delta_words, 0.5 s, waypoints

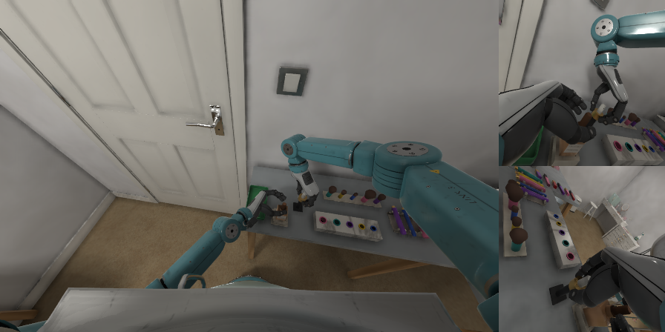R 211 583 312, 0 100 1, 46 1 -89, 23, tips 15 27 124, 21 65 126, 4 65 125. L 121 557 267, 94 34 -1, -1 1 -100, 38, tips 15 -21 124, 21 -73 125, 4 -74 125. Base. Camera 678, 0 78 63, 100 0 0

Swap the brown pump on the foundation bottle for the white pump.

R up 14 ccw 1 open 7t500496500i500505500m500503500 L right 0 open 1t500500500i500500500m500500500 B500500500
